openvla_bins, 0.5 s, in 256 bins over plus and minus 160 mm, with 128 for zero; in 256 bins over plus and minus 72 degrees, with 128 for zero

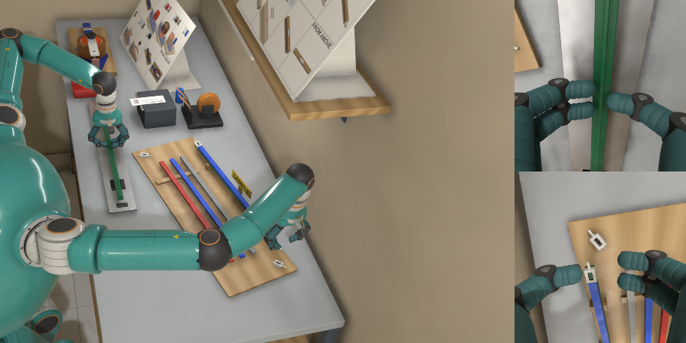R 69 191 1666, -14 75 64, -89 18 -41, 31, tips 0 -25 129, 12 23 131, -12 23 131. L -469 -81 1990, -8 75 65, -95 14 -28, 10, tips 0 15 130, 12 -13 131, -12 -13 131. Base. Camera 1310, 13 -75 -64

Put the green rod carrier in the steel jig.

128 128 128 128 128 128 63 128 128 128 128 128 128 128 128 128 127 135 134 128 128 128 0 128 128 128 128 128 128 128 128 128 128 128 128
